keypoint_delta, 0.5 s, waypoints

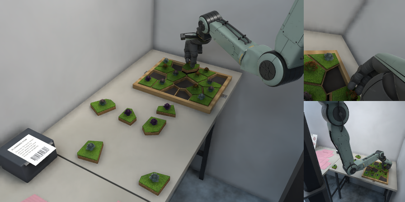R 188 606 1125, 1 100 0, -13 0 99, 26, tips 19 34 149, 31 79 150, 9 79 150, -13 51 70. Base. Camera 671, 1 59 80, 100 -2 0

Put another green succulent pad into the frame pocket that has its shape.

R500512499497500515500500486t500506499i500498500m500496499r500500500 B500500500
